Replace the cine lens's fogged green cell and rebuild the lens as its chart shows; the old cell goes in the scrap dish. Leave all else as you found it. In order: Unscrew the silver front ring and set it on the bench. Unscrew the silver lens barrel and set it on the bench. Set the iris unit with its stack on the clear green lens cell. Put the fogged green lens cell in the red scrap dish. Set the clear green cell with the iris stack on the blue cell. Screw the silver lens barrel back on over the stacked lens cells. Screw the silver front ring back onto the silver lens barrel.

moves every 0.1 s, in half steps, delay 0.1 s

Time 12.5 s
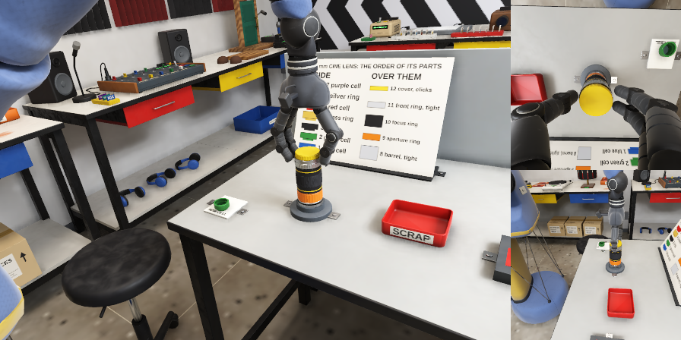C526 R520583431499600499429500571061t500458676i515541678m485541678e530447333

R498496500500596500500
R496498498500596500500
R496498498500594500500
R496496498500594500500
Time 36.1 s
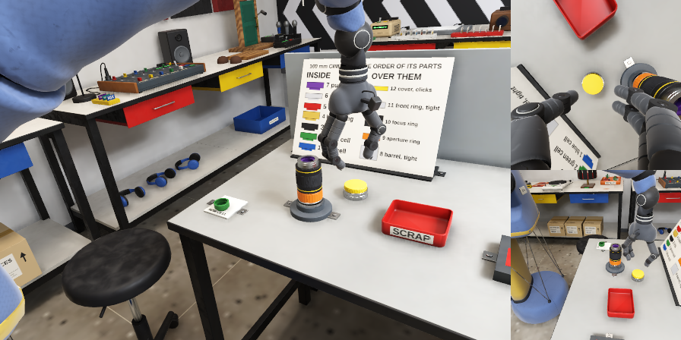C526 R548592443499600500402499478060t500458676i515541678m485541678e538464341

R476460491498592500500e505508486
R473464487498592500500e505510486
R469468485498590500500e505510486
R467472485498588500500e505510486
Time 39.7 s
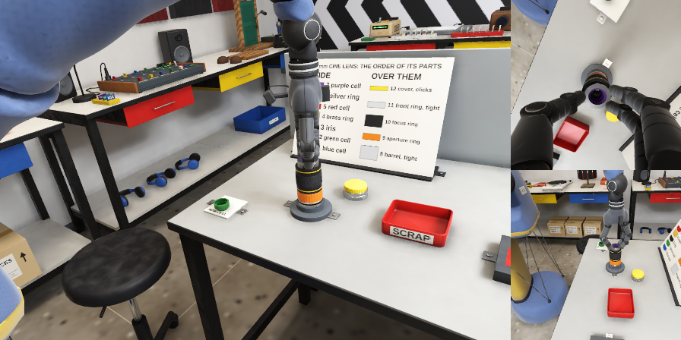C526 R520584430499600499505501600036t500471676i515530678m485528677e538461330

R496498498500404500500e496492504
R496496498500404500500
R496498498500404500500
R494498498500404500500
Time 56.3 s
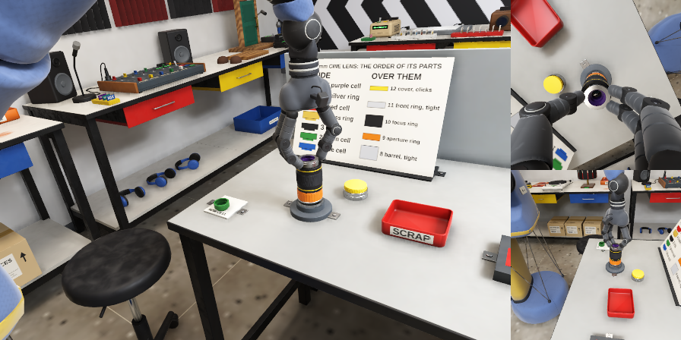C526 R521584431499600499406499467037t500470676i515530678m485529677e529446335

R496498498502406500500
R496498498502406500500e490488506
R496498498502406500500
R496498498502406500500
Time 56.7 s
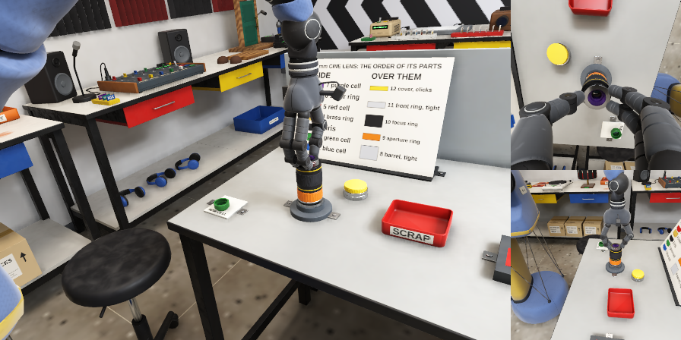C526 R520584431499600499450499414037t500470676i515530678m485529677e526441337

R496498498502404500500
R496498498502402498500
R496498496502402500500
R496498496500400500500
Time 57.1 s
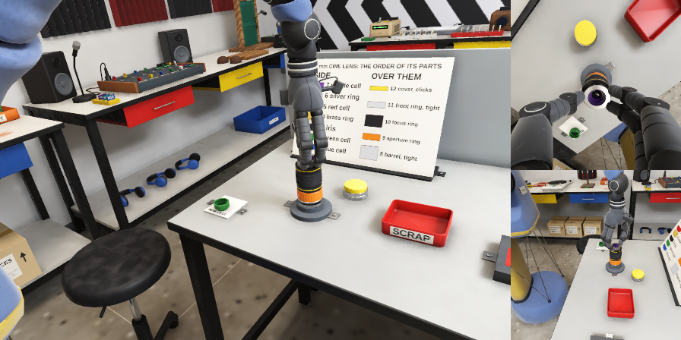C526 R520584431500600499520499402037t500470676i515530678m485529677e522435340

R496498496500400500500
R496498498502400502500
R496498496502400502500
R496498496502402502500
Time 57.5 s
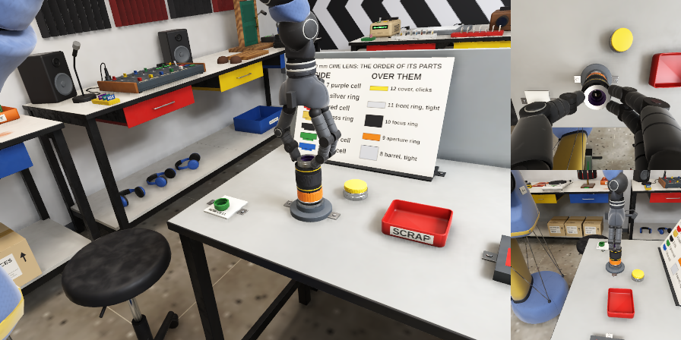C526 R520584431500600499582499443037t500470676i515530678m485529677e517429343

R496498498500420502500
R496498498500458502500
hold
hold
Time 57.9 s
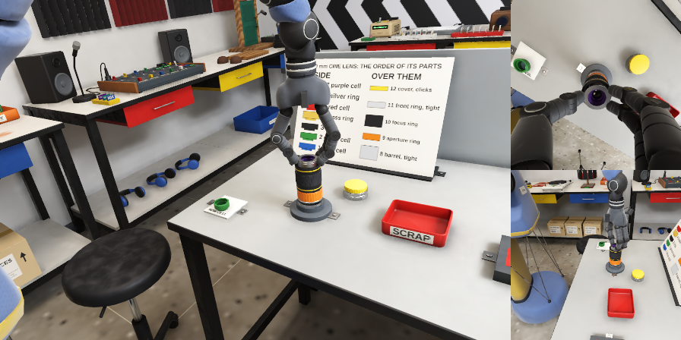C526 R520584431500600499600500495037t500470676i515530678m485529678e512425346

R498498498500498500500t500516495i500487496m500487497e518520495
R498498500500494500500t500506499i500495499m500495499e524524491
Rt500499500i500501500m500501500e518518495
R498498500500500502500t500498500i500502500m500502500
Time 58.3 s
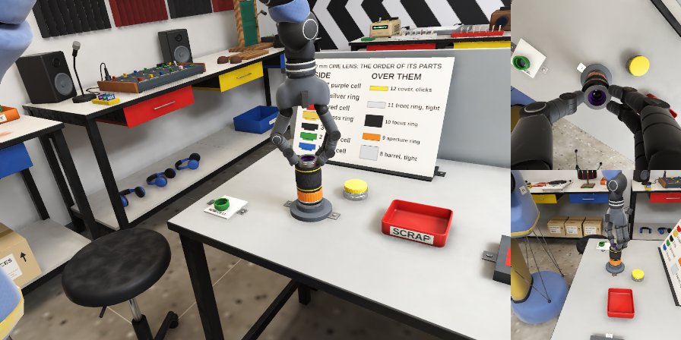C526 R520584431500600499600500498038t500469676i515530678m485530678e514427344

R498498500500506502500t500497500i500504500m500503500e516518495
R498496500500518500500t500497500i500504500m500503500e522526489
R498496498500550500500m500503500
R498496500500580500500
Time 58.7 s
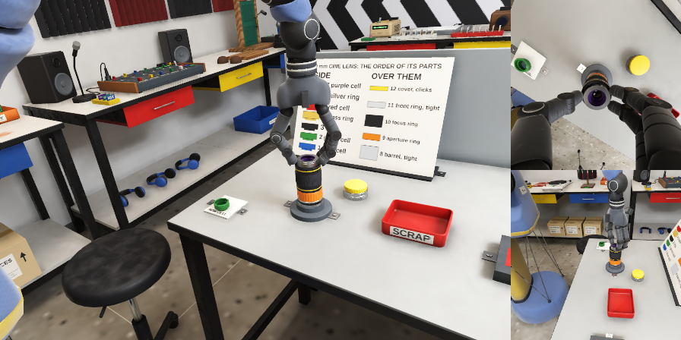C526 R520584431500600499600500492045t500466676i515533678m485533678e517430343

R498496500500592500500t500499500
R498498500498594500500t500499500m500501500
R498498500498596500500t500499500
R498496500500596498500
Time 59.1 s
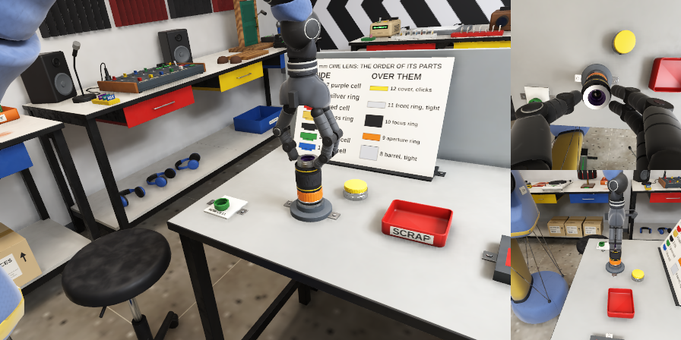C526 R520584431499600499574500433048t500464676i515535678m485535678e522435340

R498496498500596498500
R498496498500596500500t500499500
R498498500500596500500e524534491
R498498498500594500500
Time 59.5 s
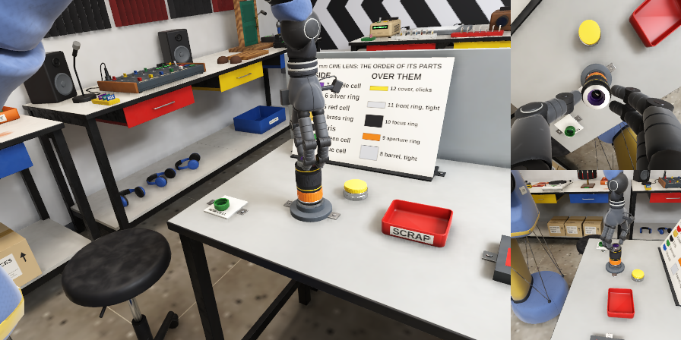C526 R520584431499600500510500401049t500464676i515535678m485535678e525440337

R500498498498594498500
R498496498498596498500
R498496500500594500500
R498496498500590500500e510514496
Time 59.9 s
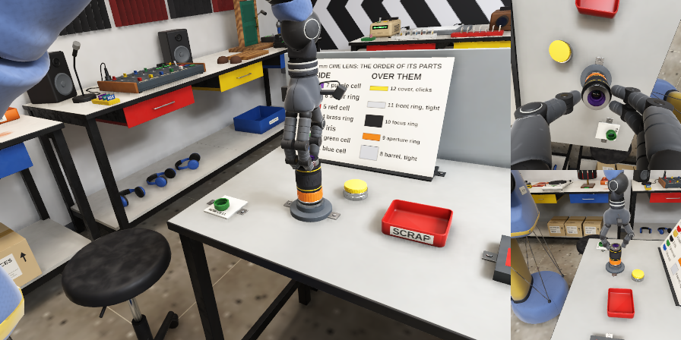C526 R520584431500600499442499419049t500463676i515535678m485535678e529445335

R498498496500588500500
R498496498500592500500
R498498498500594500500
R498498498498594500500
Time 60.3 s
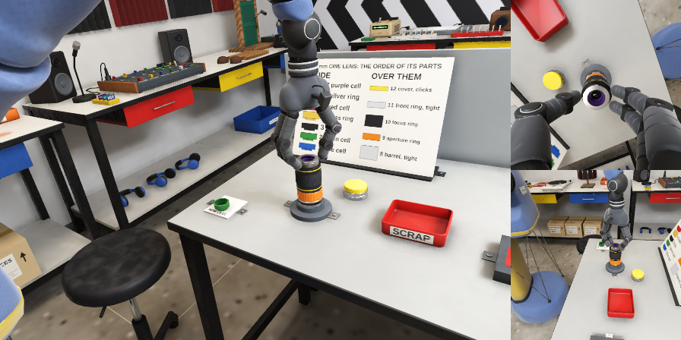C526 R520584431499600500403499475049t500463676i515535678m485535678e531448333

R496498498498596500500
R496496498500596500500
R498494496500596498500
R498496496500596500500e512526498
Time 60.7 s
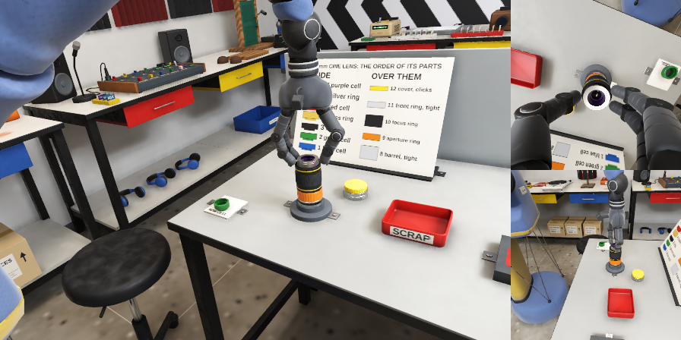C526 R520584431499600499411500546049t500463676i515535678m485535678e533452332

R496498498500596500500
R496498498500594500500
R496496498500594500500e512524498
R496496498500596500500
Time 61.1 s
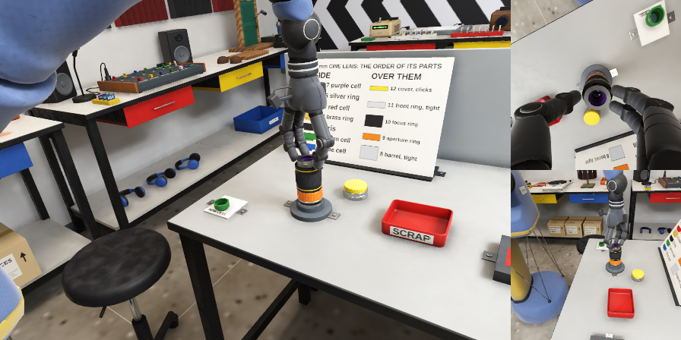C526 R520584430499600499464500593050t500463676i515535678m485535678e535456331

R498498498500596500500
R498498500500574500500
R496496500500534500500
R496496500500508500500
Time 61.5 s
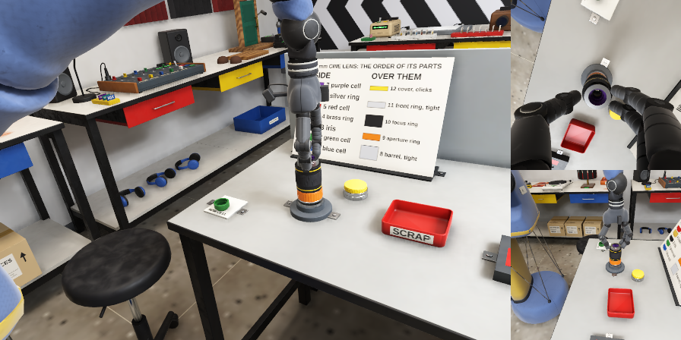C526 R520584430499600500530501595050t500463676i515535678m485535678e537459330

hold
hold
R498496498500496500500t500508500i500492500m500492500
R498496498500492500500t500511500i500488500m500488500
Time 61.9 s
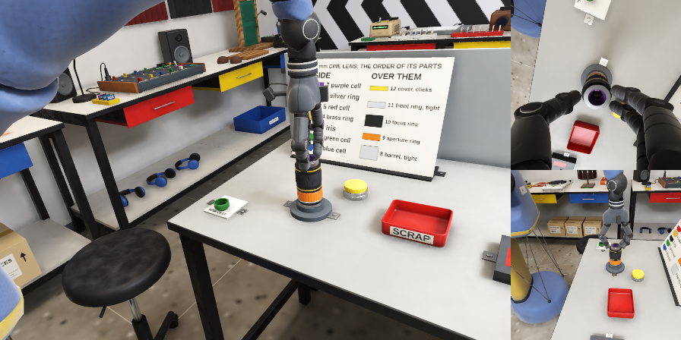C526 R520584430499600499533501594050t500463676i515535678m485535678e537459330

R498496498500492500500t500507500i500494500m500494500
R496498498500494500500t500501499i500499499m500500499
R496498498500494500500t500507497i500494497m500495497
R498498498500488500500t500513495i500489496m500490496
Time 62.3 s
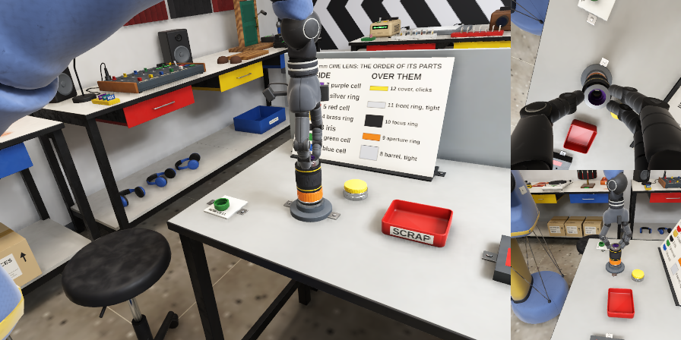C526 R520584430499600499528501596040t500468677i515531679m485530678e537459330

R498496498500456500500m500490497e492486506
R498496498500422500500t500515496i500487497m500488497
R498496500500408498500t500514496
R498496500500406500500i500487497m500487497
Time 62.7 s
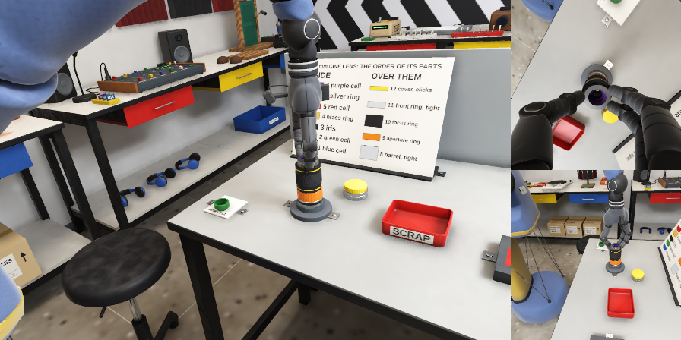C526 R520584430499600499496501600038t500470675i515530678m485530677e535456331

R498496498500404500500
R498496498500404500500
R496496498500406500500e494490506
R496496498500406500500
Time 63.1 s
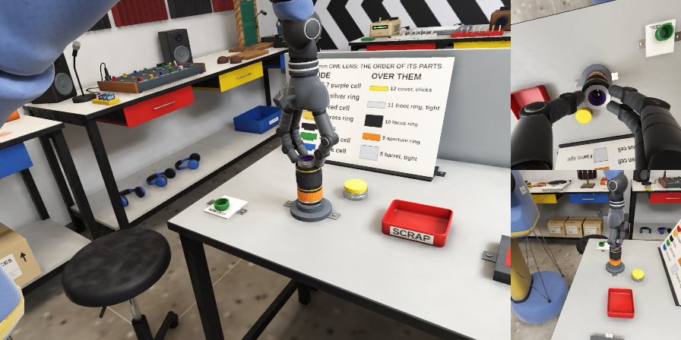C526 R521584431499600499431500573037t500470676i515530678m485530678e533451332

R496496498500404500500
R496496498500404500500
R496496498500406500500
R496496498500406500500
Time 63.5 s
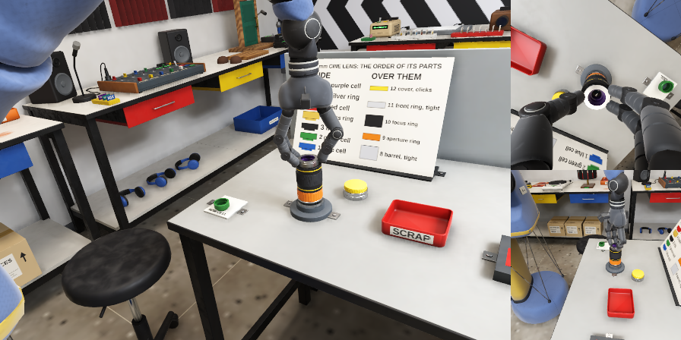C526 R521584431499600499400499509037t500469676i515529678m485529678e530447334

R496496498502406500500
R496498498502406500500
R496498498500404500500
R496498498500404500500
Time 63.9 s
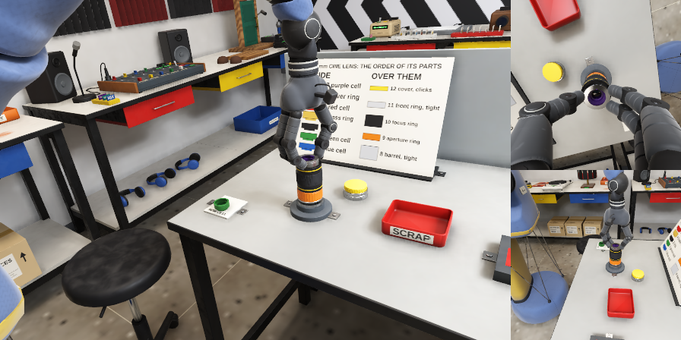C526 R520584431499600499419499441037t500469676i515529678m485529678e527442336

R496496498500406500500
R496498498502404500500
R496498498502400500500e488486510
R496498498500400500500
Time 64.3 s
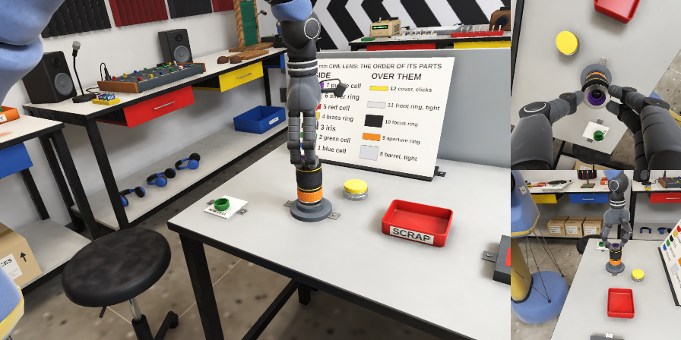C526 R520584431499600499479499402037t500469676i515530678m485529678e523436339

R496498498500400500500
R496498498502400500500
R496496498502402500500
R498496498500402500500
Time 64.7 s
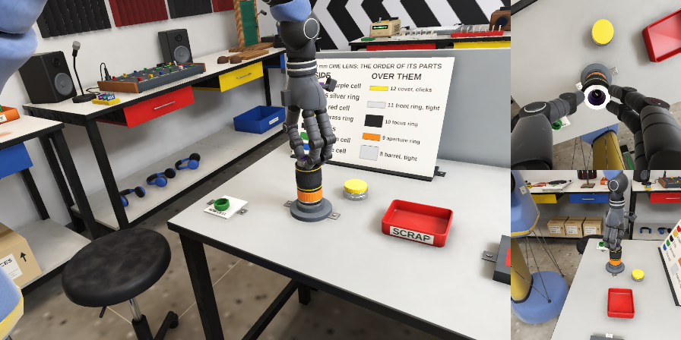C526 R520584431500600499552499415037t500469676i515530678m485529678e518431342

R496494498500400500500
R496494498500400500500
R498492498502414502500
R498492498502452502500
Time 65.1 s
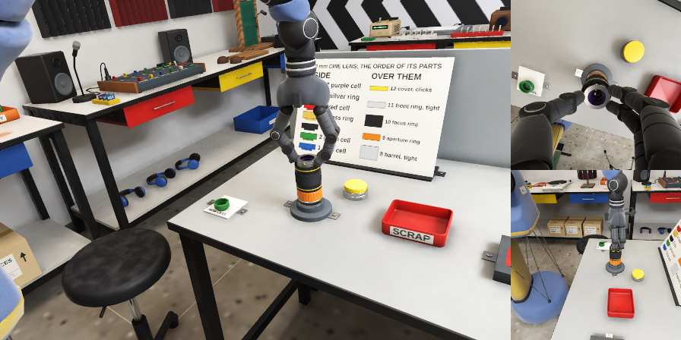C526 R520584431500600499596500474037t500469676i515530678m485529678e512425346

R498494498500486500500
hold
R496494500500500500500
hold
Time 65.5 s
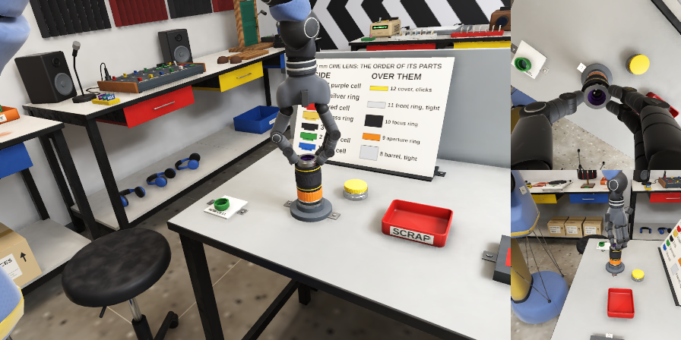C526 R520583431500600499600500495037t500469676i515530678m485529678e511423347

hold
R498480498e517514481
R498462498e526522463
R498446498e532528453
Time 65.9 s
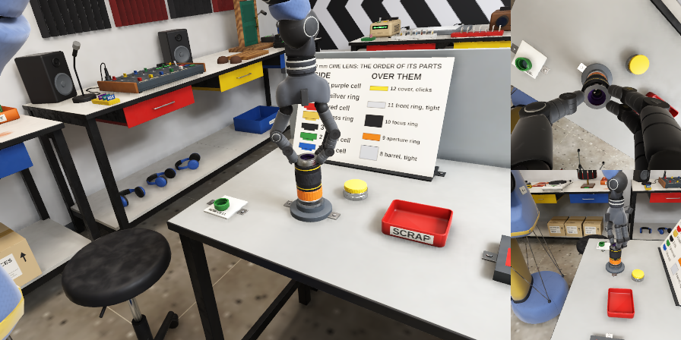C526 R520582431500600499600500495037t500469676i515530678m485529678e512424345

R498436500e534532453
R498434500e526524459
R498436500e505502476
R496436500
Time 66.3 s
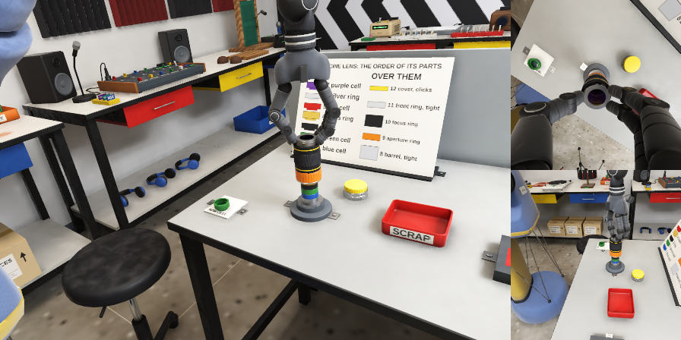C526 R520570431499600500600501495037t500470676i515530678m485529678e518429333

R496436504
R501446526500504500500
R504460554500508500500e502508542
R507488576498512500500e517530567
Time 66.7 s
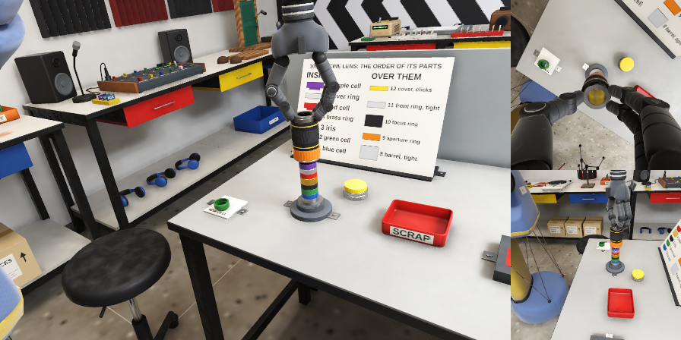C526 R520557433499600500600501494037t500469676i515530678m485529678e514424332

R508514586498514500500e514532586
R508540588500514500500
R505564582502516498500
R503586566502518498500
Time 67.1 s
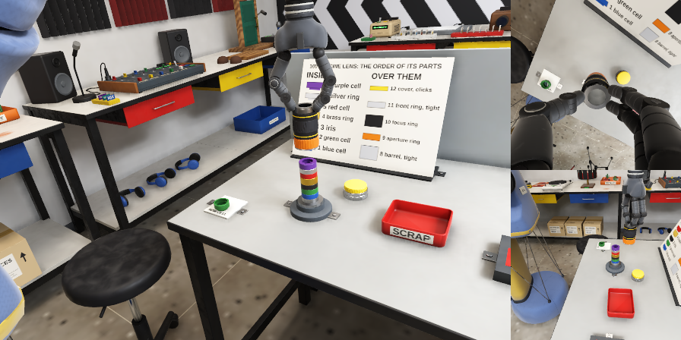C526 R523560451499600498599501484037t500470676i515530678m485529678e516429349

R502600546502518500500
R501596526504514500500e540576542
R500584510504512498500e551586520
R498566502e539568512
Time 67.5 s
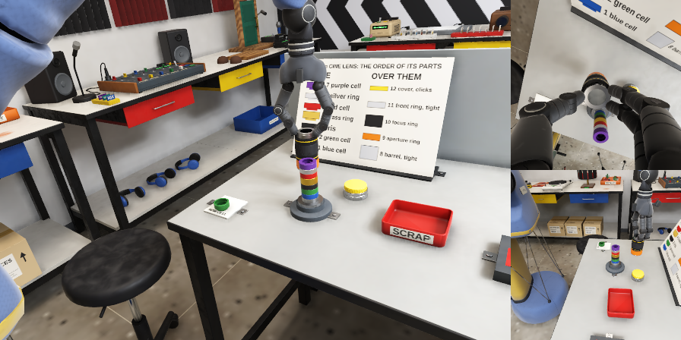C526 R524581463499600498596500472037t500469676i515530678m485529678e520442365

R496548498
R496526498502502500500
R498508498
hold
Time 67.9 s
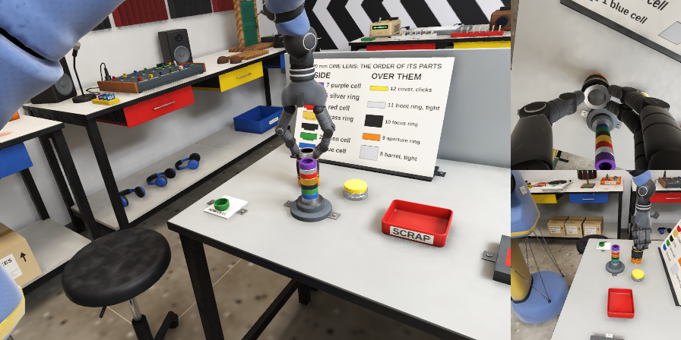C526 R524593463499600499595500469037t500469676i515529678m485529678e525451368

hold
Rt500508498i500494499m500494499
R498500498t500500501i500500501m500500501
Rt500499500i500502500m500502500
R498498498t500498500i500503500m500503500
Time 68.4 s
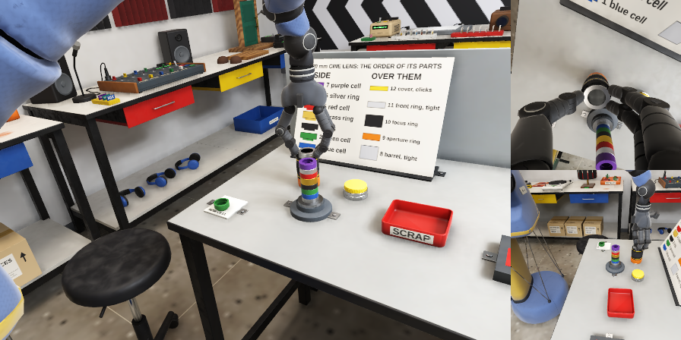C526 R524593463499600499595500468040t500468677i515530678m485530678e525451368

R498496498t500497499i500504499m500504499
R498490498t500494500i500506500m500507500
R498472498t500494500
R498452494500502500500
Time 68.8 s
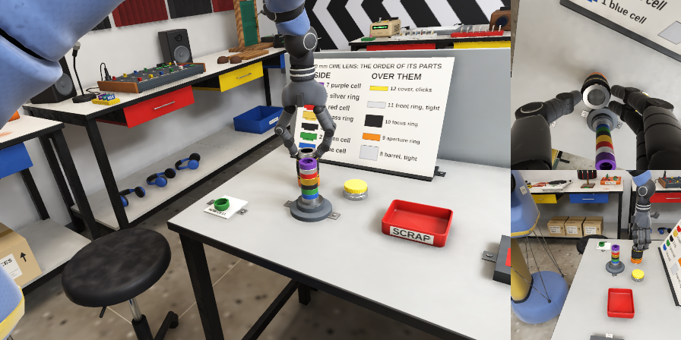C526 R524592463499600499595500468050t500463676i515535678m485535678e525451367

R495440474500508500500i500502500
R492440450500514500500
R489452422500518500500e521494419
R488470400498522500500e528506405
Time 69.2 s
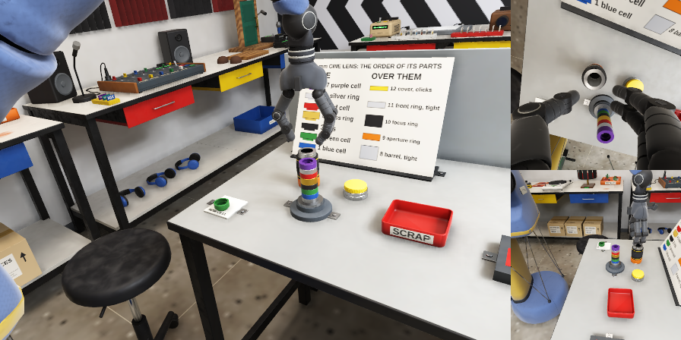C526 R523581456499600500592501461055t500460676i515538678m485537678e525445358

R487486388498524500500e530516399
R488502392498522500500e528526405
R489538426498516500500e526536449
R493570464e522542501
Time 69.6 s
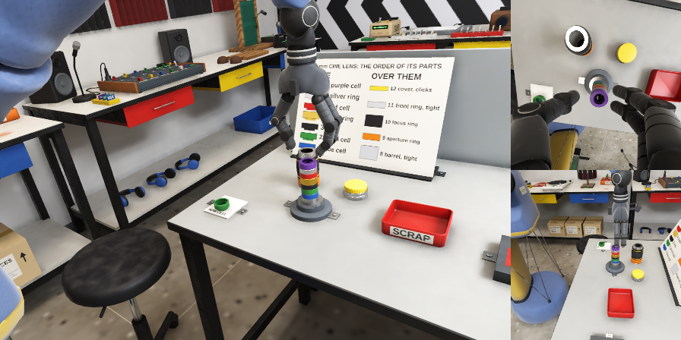C526 R520580434499600501585501447055t500460676i515538678m485537678e531448335

R496578488496502500500e519538523
R498568496e515534523
R498548498e511528520
R498532496
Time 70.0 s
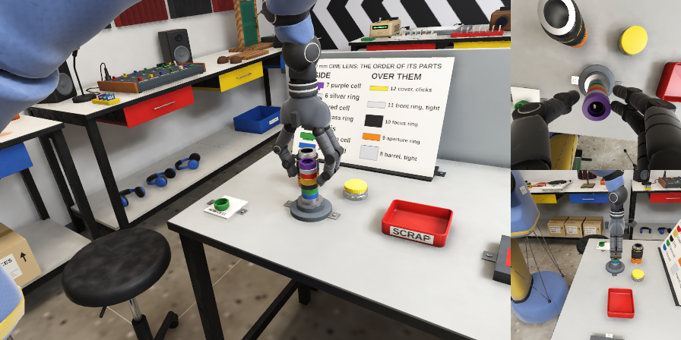C526 R520596431499600499584500445055t500460676i515538678m485537678e534455337

R496516498
R496506500
R498500500
hold
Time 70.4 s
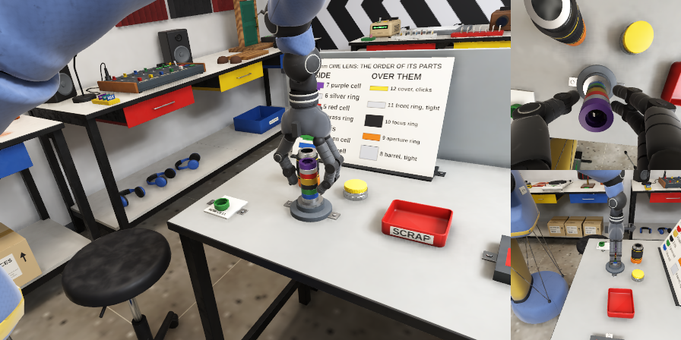C526 R520600431499600499584500445055t500460676i515538678m485537678e535457338

hold
R496498500500496500500t500503500i500496500m500496500
R496498502500494500500t500511500i500488500m500488500
Rt500511500i500488500
Rt500511500i500488500m500488500
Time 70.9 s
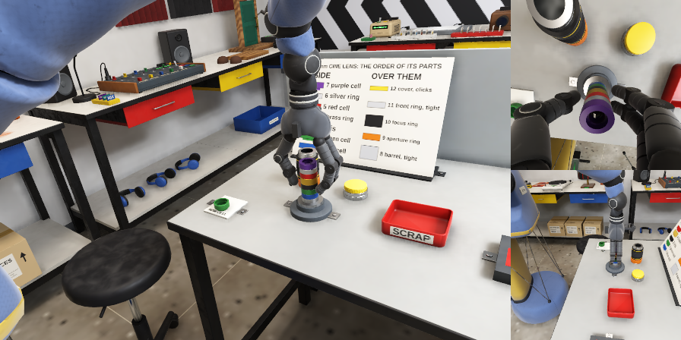C526 R520600431499600499585500447047t500464676i515534678m485533678e535457339

Rt500504500i500498500m500501500
Rt500501499i500500499m500499499
Rt500506498i500496498m500495498
Rt500511496i500492497m500490497
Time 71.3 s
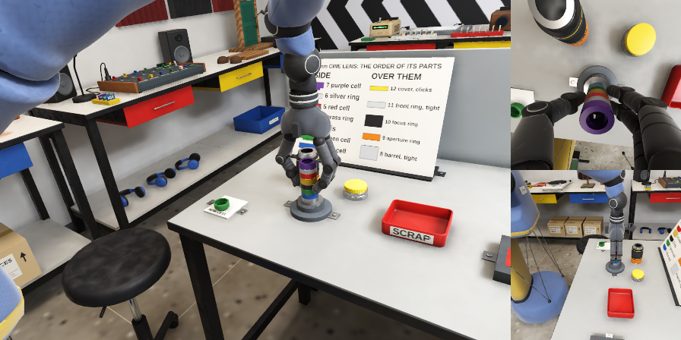C526 R520600431499600499585500447033t500472676i515527678m485527678e535457339

hold
R498492498t500512497i500491498m500489498
R496482498t500511497m500489497
R492470500i500491498
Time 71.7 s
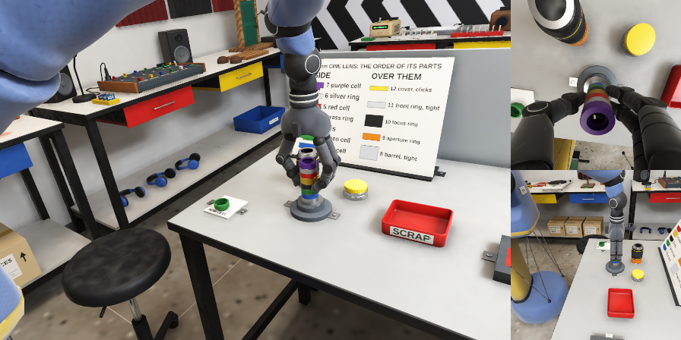C526 R520599431499600499585500447029t500473676i515525677m485526678e535457339

R472472505
R448478508
R426488513
R413494516e490494542
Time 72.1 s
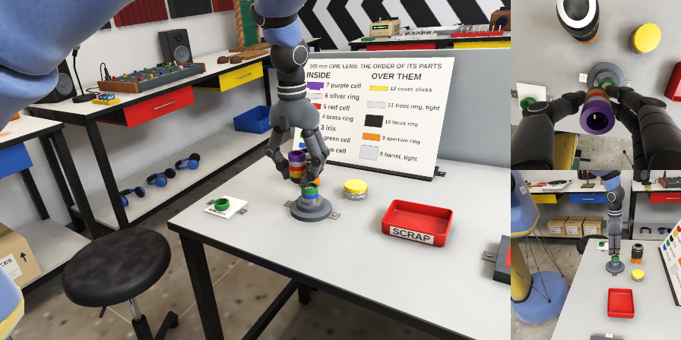C526 R512595433499600499585500447029t500473676i515525677m485525678e533454340

R405496516500502500500
R403496516
R401496518
R401498516500502502500e478492559
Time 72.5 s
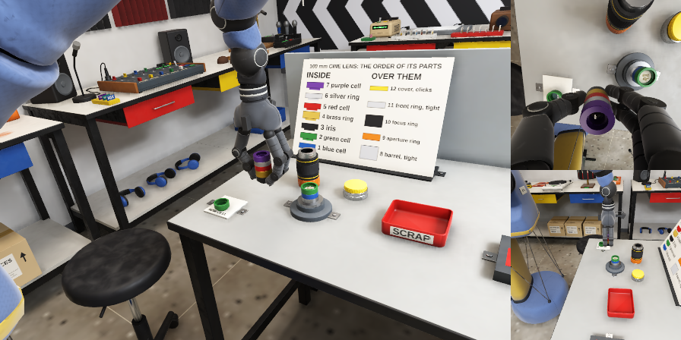C526 R492595437500600499584499446029t500473676i515525677m485525678e529450352

R403498516e478496559
R409500516502502502500e476496559
R420506513e478500555
R434514511e482508551
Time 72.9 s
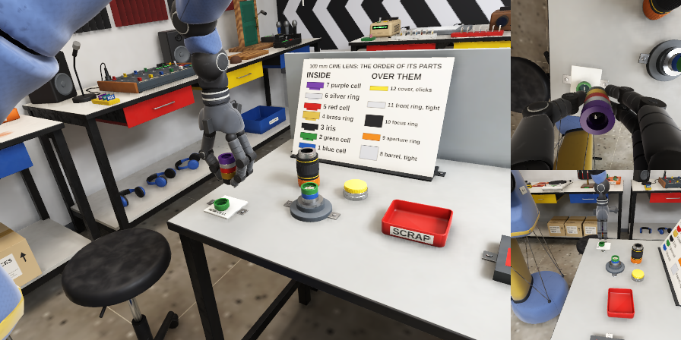C526 R472595441500600499584499445029t500473676i515525677m485525678e523446366

R456520506e492516538
R476522503e499522526
R490514500
hold
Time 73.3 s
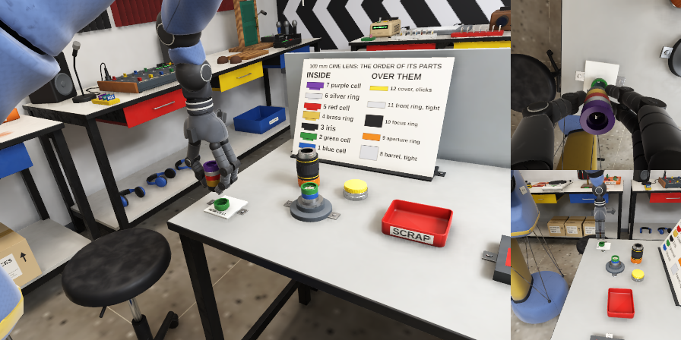C526 R464601442500600499584500445029t500473676i515525677m485525678e519448376

R498496498500502500500
hold
R498496500500500500500
R498496500
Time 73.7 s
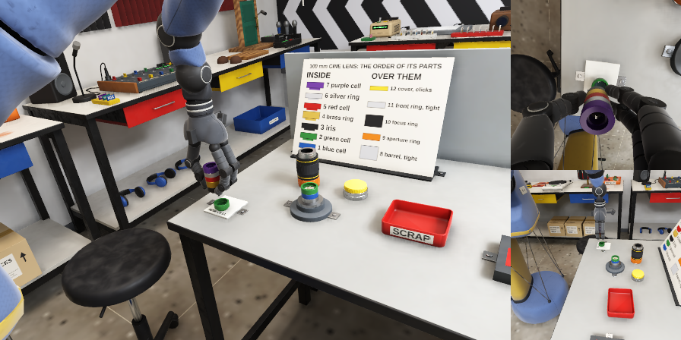C526 R463601442500600499583500445029t500473676i515525677m485525678e519448376

hold
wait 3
R504504498
R512514496
R510524496
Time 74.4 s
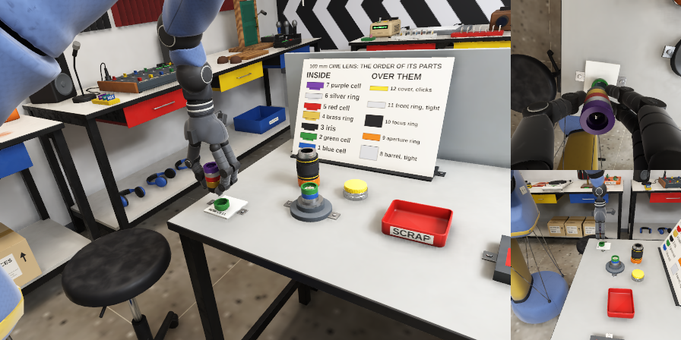C526 R464601442499600499583500445029t500473676i515525677m485525678e520449376

R502528498
R496526500
R496522498
R498518498
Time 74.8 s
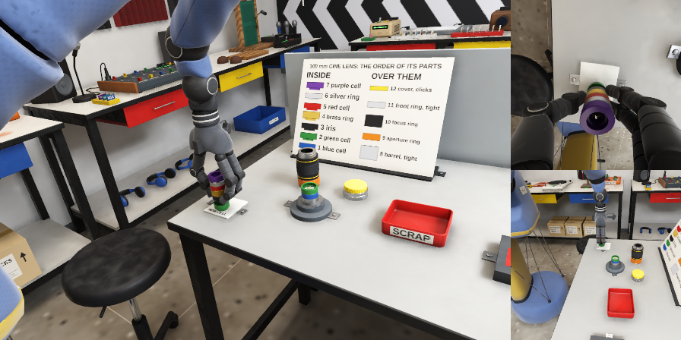C526 R465608442499600499583500445029t500473676i515525677m485525678e521452378

R498512498
R498504498
hold
hold
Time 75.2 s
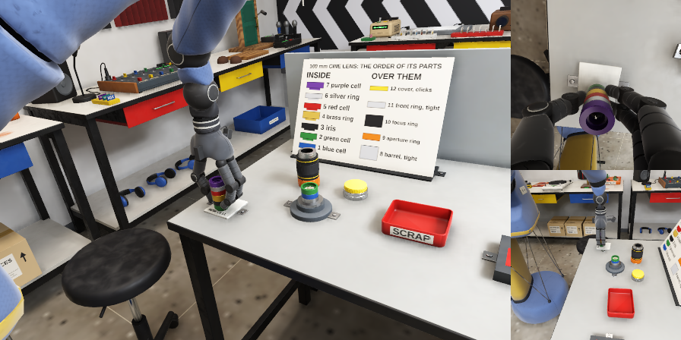C526 R465611442499600499583500445029t500473676i515525677m485525678e521454380

Rt500506498i500496499m500495499
R498498498t500499500i500499500m500499500
R498496498t500499500i500502500m500501500
Rt500498500i500503500m500503500
R498496498t500497500i500504500m500504500
R498490498t500492500i500509500m500509500
R498468498t500491500i500510500m500510500
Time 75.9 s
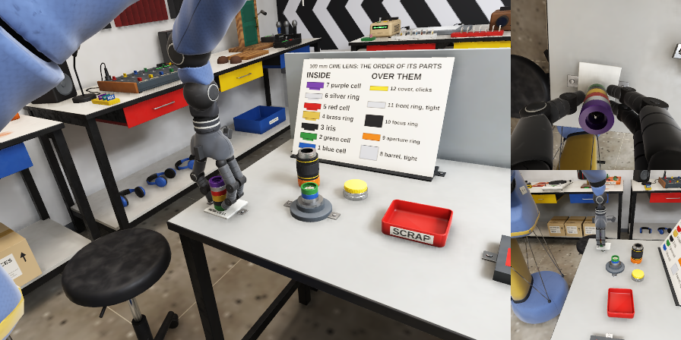C526 R466610442499600499583500445037t500469676i515529678m485529678e521454380

R498444500e501478472
R498420500e498466460
R504408498e508472446
R538418492e523488425
